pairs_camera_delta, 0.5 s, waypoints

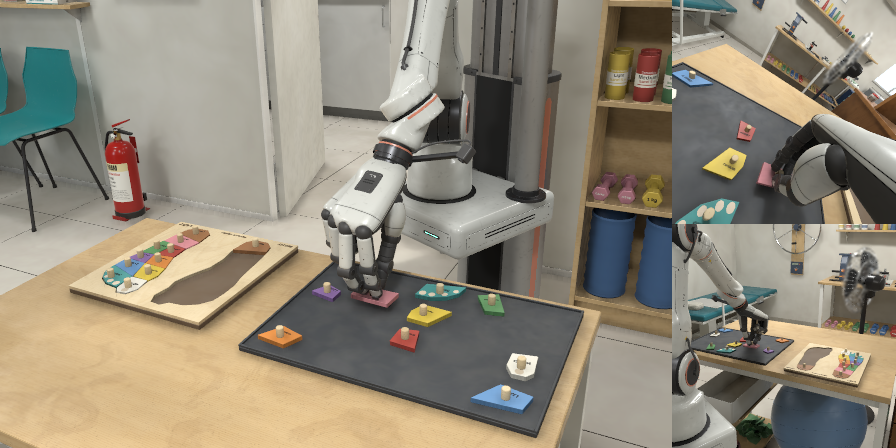R 61 95 1110, 4 92 40, -65 32 -68, 2, tips 22 53 176, 34 76 178, 9 77 178, -14 58 90, -30 56 82. Camera 588, -4 -91 -40

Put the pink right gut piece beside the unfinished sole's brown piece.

position x=-68 y=-45 z=+36 rotation rx=-0.1 ry=-3.3 rz=-1.4 grip=-2 thumb thumb_x=+0 thumb_y=+4 thumb_z=-1 index index_x=+0 index_y=-2 index_z=+0 middle middle_x=+0 middle_y=-2 middle_z=-1 ring ring_x=+0 ring_y=+1 ring_z=-3 little little_x=+0 little_y=+1 little_z=-2
